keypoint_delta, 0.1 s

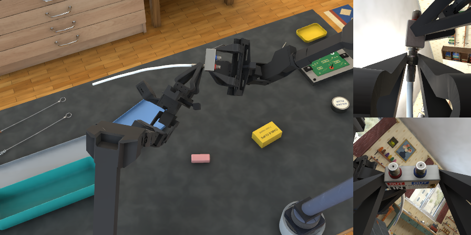R 65 772 811, -75 -58 -31, 15 -62 77, 54. L 26 780 799, 54 -55 64, 23 82 52, 11. Camera 1007, -3 77 63, 100 4 0

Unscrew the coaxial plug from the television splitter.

R500500500502494508498506492 L500500500498492495502508505
